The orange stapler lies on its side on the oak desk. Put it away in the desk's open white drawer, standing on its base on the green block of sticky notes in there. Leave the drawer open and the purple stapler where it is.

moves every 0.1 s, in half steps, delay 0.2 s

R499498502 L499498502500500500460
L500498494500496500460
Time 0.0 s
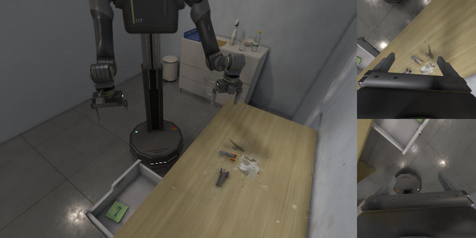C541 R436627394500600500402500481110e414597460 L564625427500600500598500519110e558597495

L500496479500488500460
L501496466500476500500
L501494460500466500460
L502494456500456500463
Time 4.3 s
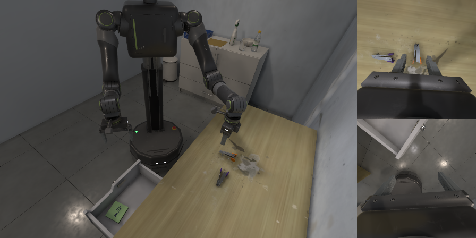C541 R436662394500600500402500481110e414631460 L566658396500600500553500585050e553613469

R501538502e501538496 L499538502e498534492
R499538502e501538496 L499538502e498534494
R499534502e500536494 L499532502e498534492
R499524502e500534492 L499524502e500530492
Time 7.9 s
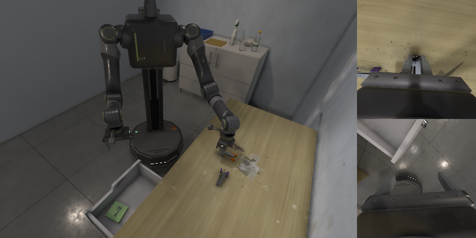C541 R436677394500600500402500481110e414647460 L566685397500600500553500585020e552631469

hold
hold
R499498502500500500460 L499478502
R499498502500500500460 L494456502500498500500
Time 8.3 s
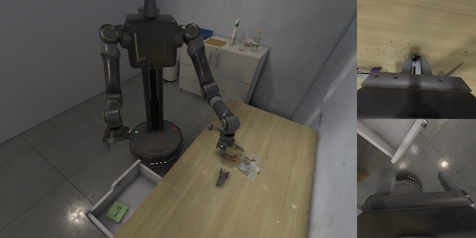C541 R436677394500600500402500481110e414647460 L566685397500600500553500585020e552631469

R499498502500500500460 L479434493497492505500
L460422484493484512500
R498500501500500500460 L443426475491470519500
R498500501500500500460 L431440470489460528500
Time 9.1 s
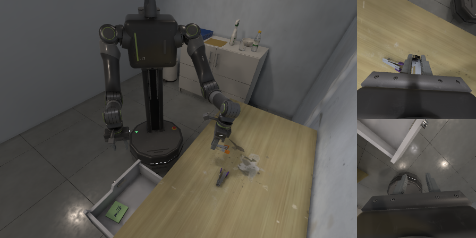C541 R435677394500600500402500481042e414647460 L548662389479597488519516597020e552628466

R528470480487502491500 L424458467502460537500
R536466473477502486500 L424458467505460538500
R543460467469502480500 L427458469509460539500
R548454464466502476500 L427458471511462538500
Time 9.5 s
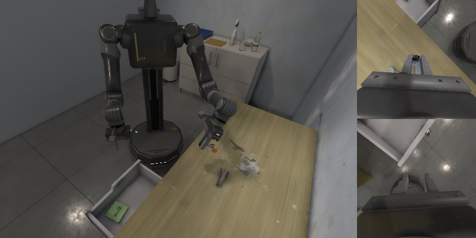C541 R440672390504600493402503482042e416646458 L532653381458588479483516597021e548626463

R549452461464504475500 L427458471513464538500
R550450463464504475500 L429458470518466541500
R547444468464504475500 L429456470520468540500
R546438472461502474500 L430458472520470540500
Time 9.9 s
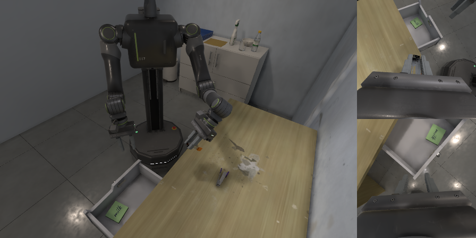C541 R451663382521592468403516482042e418647460 L516644374441576472454497589020e544623460

R544434479461502474500 L430458474522470542500
R540432487462504475500 L432458474526472540500
R537428492462504475500 L434458473528476540500
R534428496462504475500 L434458473528478540500
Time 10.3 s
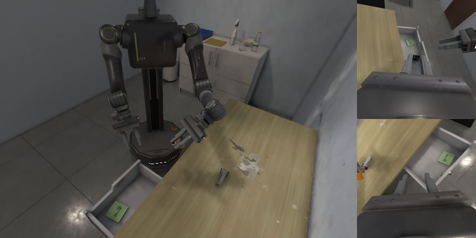C541 R461649376536574443407528478042e421649464 L500635367426560469441466573020e539620456

R533426499461502474500 L434460473526480534500
R535426498464502475500 L437462476522484527500
R542434486474502482500 L449468481513490517500
R547450474485502490500 L463478488507496509500
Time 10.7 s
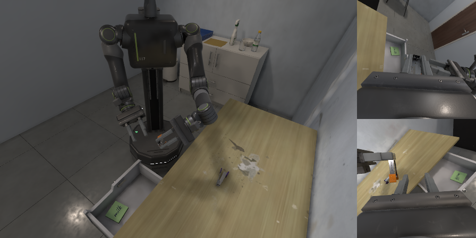C541 R468633374546547425413538470042e426652471 L486627360417545467445436554021e532614452

R542474465492500494500 L482488495
R531496464
R521506471
R513506482 L500496506
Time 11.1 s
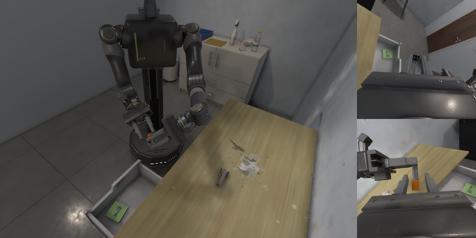C541 R478625368548535420415541467042e433649470 L479623357415541467447430548021e528608449

R506504492
hold
R501498502
hold
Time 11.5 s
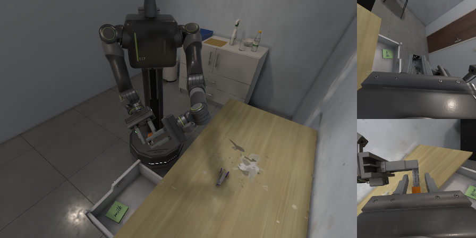C541 R480627364549535420415541467042e434647466 L479623357415541467447430549020e528609449

hold
hold
L500496506
R499496504
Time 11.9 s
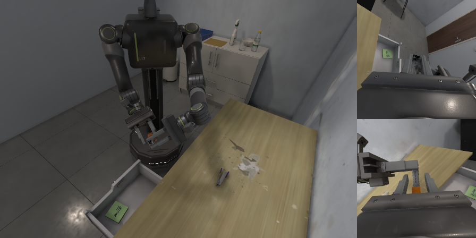C541 R480627364549535420415541467042e434647466 L479623357415541467447430549020e528609449

L500498506
hold
hold
hold
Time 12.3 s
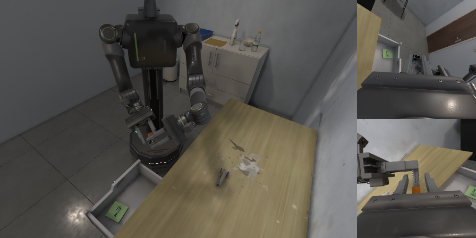C541 R480626364549535420415541467042e434647466 L479623357415541467447430549020e528609449

hold
hold
hold
hold
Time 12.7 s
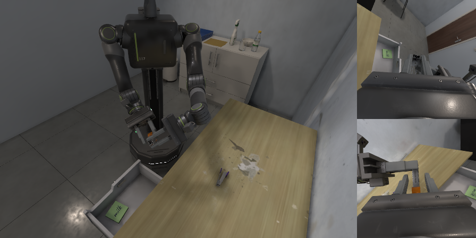C541 R480626364549535420415541467042e434647466 L479623357415541467447431549020e528609449

hold
hold
hold
hold
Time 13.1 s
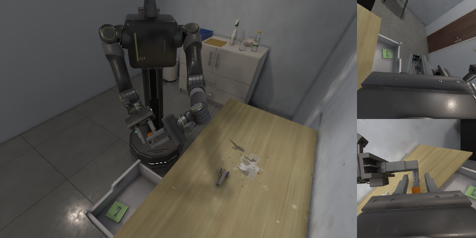C541 R480626364549535420415541467042e434647466 L479623357415541467447431549021e528609449

hold
hold
hold
hold
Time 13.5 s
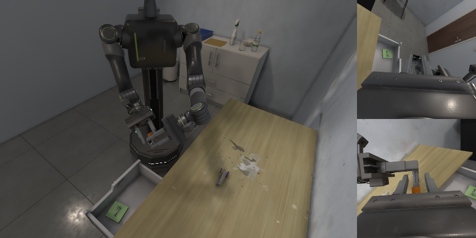C541 R480626364549535420415541467042e434647466 L479623357415541467447431549021e528609449

hold
hold
hold
hold
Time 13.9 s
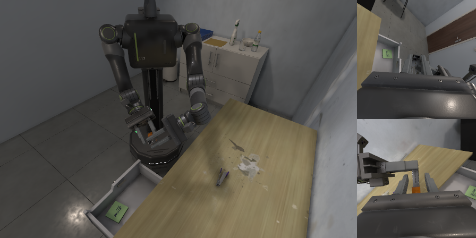C541 R480626364549535420415541467042e434647466 L479623357415541467447431549021e528609449

hold
hold
hold
hold
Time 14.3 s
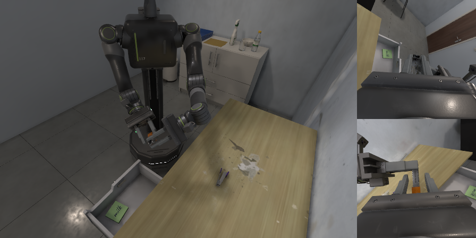C541 R480626364549535420415541467042e434647466 L479623357415541467447431549021e528609449

hold
hold
hold
L499498504500500500505
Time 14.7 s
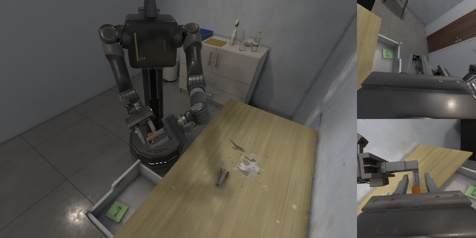C541 R480626364549535420415541467042e434647466 L479623357415541467447431549020e528609449

hold
hold
L500496506
hold
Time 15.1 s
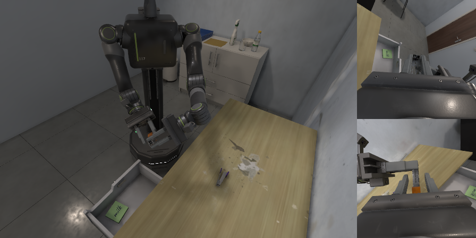C541 R480626364549535420415541467042e434647466 L479623357415541467447430549021e528609449

hold
hold
hold
hold
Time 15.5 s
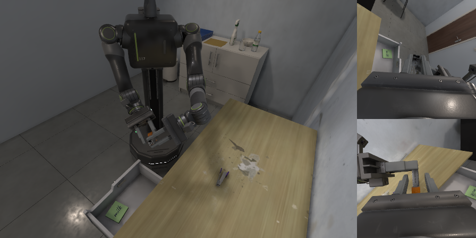C541 R480626364549535420415541467042e434647466 L479623358415541467447430549021e528609449

hold
hold
hold
hold
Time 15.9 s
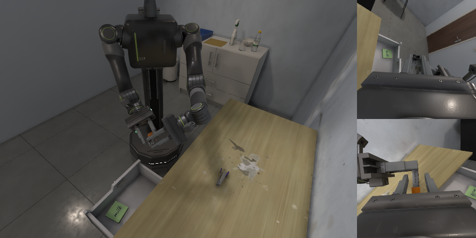C541 R480626364549535420415541467042e434647466 L479623358415541467447430549021e528609449

hold
hold
hold
hold
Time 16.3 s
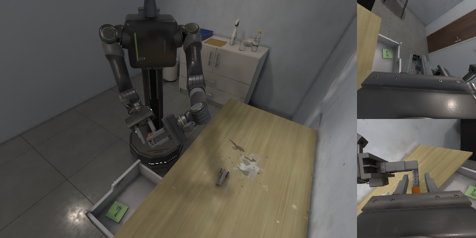C541 R480626364549535420415541467042e434647466 L479623358415541467447430549020e528609449

hold
hold
hold
hold
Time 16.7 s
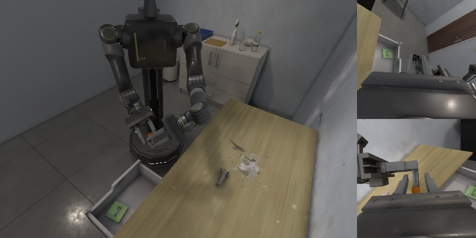C541 R480626364549535420415541467042e434647466 L479623358415541467447430549020e528609449

hold
hold
hold
hold
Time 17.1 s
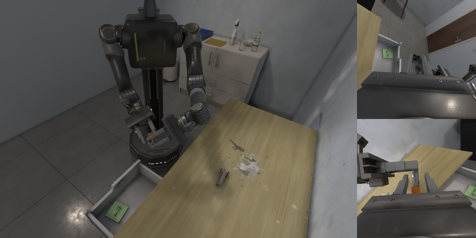C541 R480626364549535420415541467042e434647466 L479623358415541467447430549020e528609449

hold
hold
hold
hold
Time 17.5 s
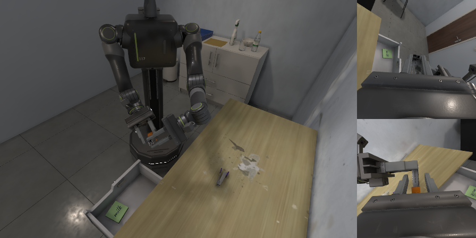C541 R480626364549535420415541467042e434647466 L479623358415541467447430549020e528609449

hold
hold
hold
hold
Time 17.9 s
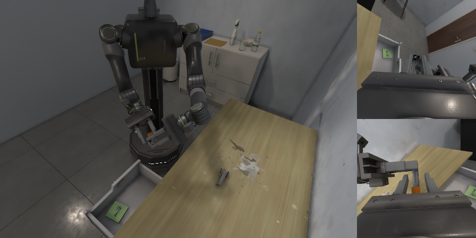C541 R480626364549535420415541467042e434647466 L479623358415541467447430549020e528609449

hold
hold
hold
hold
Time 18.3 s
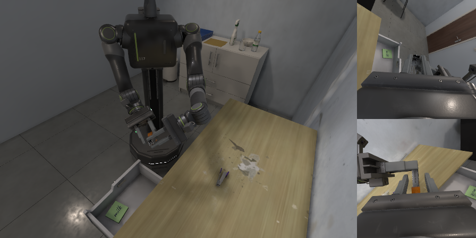C541 R480626364549535420415541467042e434647466 L479623358415541467447430549021e528609449

hold
hold
hold
hold
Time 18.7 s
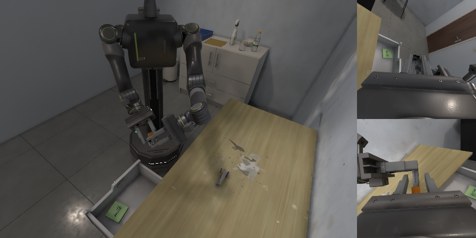C541 R480626364549535420415541467042e434647466 L479623358415541467447430549021e528609449

hold
R501498502500500500469
hold
hold
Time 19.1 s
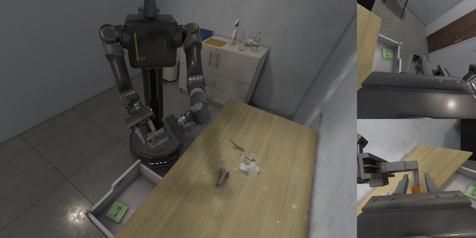C541 R480626364549535420415541467042e434647466 L479623358415541467447430549021e528609449

hold
hold
hold
L501498504
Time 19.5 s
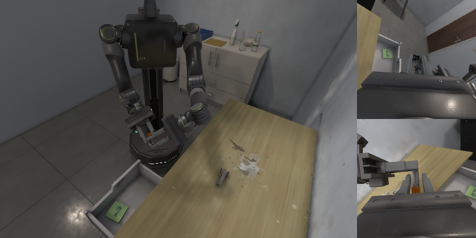C541 R480626364549535420415541467020e434647466 L479623358415541467447430549021e528609449

hold
R499498502500500500496 L501498504500500500522
R497498503500500500505
L502496506
hold
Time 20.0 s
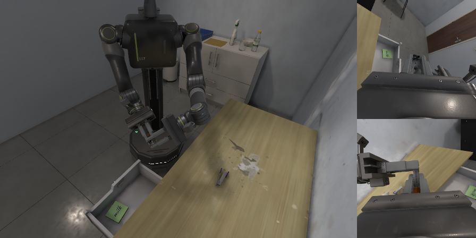C541 R481626364549535420415541467014e434647466 L479623357415541467447430549020e528609449

hold
hold
L504496505
L518488512
R498498501 L535476519498500499500
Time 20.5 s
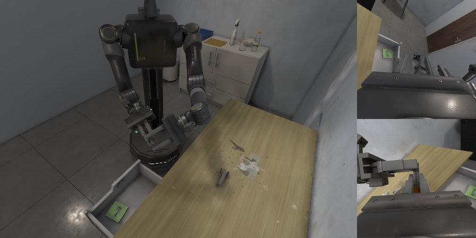C541 R480626364549535420415541467014e434647466 L479623357415541467447430549042e528609449

R489500491501500502500 L550452523493500498500
R476502480504500505500 L555424524485500498500
R458506468510496514500 L536398517476500496500
R447512459519494524500 L514380506467500493500
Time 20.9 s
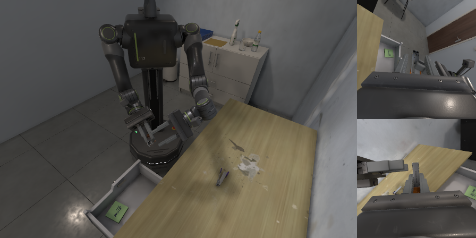C541 R479627363549536420415541467014e433647465 L487617360416541465446432550042e533612451

R434514452526492532500 L502368499462498492500
R429516449531492535500 L502370499464498491500
R428514450531492537500 L504368501464500491500
R428514452532490539500 L505368503463500494500
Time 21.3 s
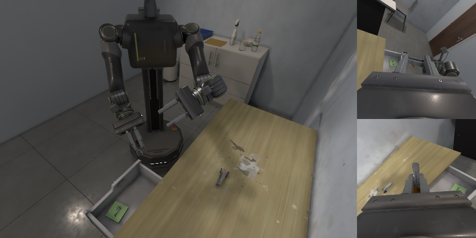C541 R469629354544554428410531468014e422639451 L492593362418536456443448564042e539609450

R428512452531490537500 L505368503463498494500
R429510454531492535500 L503370503465498493500
R436508458526494532500 L503382503469498494500
R446506465520494526500 L503398503474498495500
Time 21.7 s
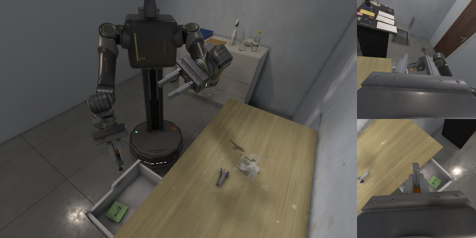C541 R453633342530580447407513467014e415621434 L493564361420527446440470574042e541597446

R460504476513496515500 L503426503484500496500
R473502485505498509500 L501452504494500500500
R486500494 L501476504
hold
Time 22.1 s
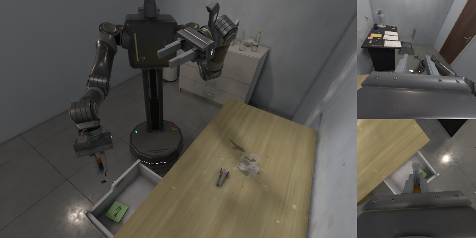C541 R441635333516591462407502463014e415601424 L493542361422520441438487578042e542584444

hold
hold
hold
L499500504
R500498508
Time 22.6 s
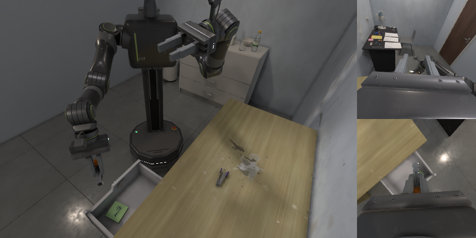C541 R439635332515592463407500463014e415599424 L494539361422519441438487578042e542582443

L501500504
hold
hold
hold
L499500504
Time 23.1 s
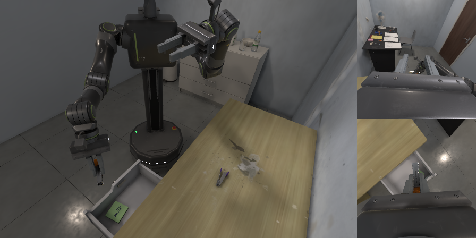C541 R439636332515592463407500463014e415600424 L494540361422519441438487578042e542583443

R499504504e507492496 L499506504e498504499
R499514504e505502496 L499516504e498512499
R502522506e505512496 L501524502e498520499
R502528506e505518496 L501530502e498526499
R499534504e505522496 L501536504e498534501
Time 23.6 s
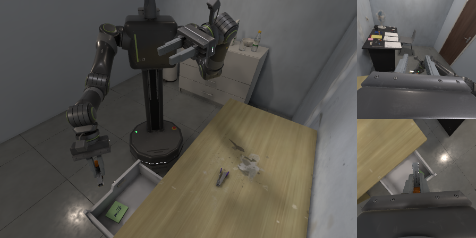C541 R439638332515592463407500463014e415601424 L494543361422520441438487578042e542585443

R499542504e505526496 L499542504e498540501
R500538506e505526496 L499538504e498536499
R500530506e505522496 L501530504e499528498
R500528506e505520495 L501530504e499528498
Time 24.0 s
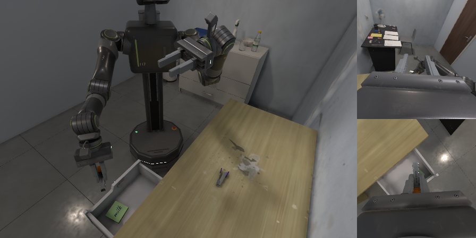C541 R439647332515592463407500463014e416608424 L494551361422519441438487578042e542593444

R499530504e505520495 L501530504e498530499
R499532504e505522495 L499534504e498532499
R499532504e505522496 L501534504e498532499
R500528506e505522496 L501530504e498528499
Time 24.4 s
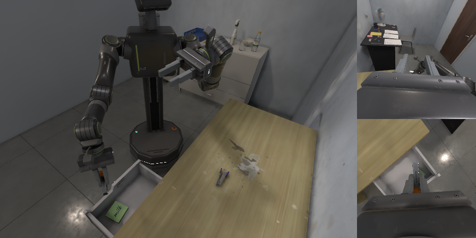C541 R439654332515592463407500463014e416616424 L494559361422519441438487578042e542600444

R500530506e505522496 L501530504e498528499
R500528506e505520496 L499528504e499530496
R501530504e505520496 L499532504e498530499
R501530504e505522495 L499530504e498530499
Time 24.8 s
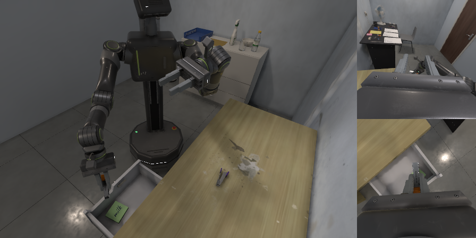C541 R439662332515592463407500463014e416623424 L494566361422519441438487578042e542608444

R500532506e505524496 L501532502e499532496
R500528506e505522496 L501530502e499528498
R499528504e505520496 L501530504e499528498
R499530504e505522496 L499532504e499532498
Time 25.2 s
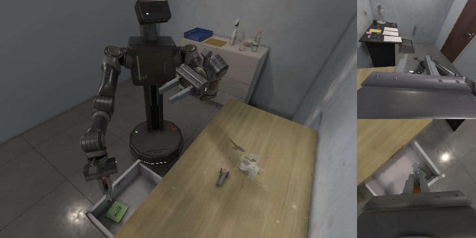C541 R439669332515592463407500463014e416630424 L494573361422519441438487578042e542615443

R499530504e505522496 L501532504e498532499
R499532504e505524496 L501534504e498532499
R499534504e505526496 L501534504e499534498
R500534506e505528496 L499536504e498534499
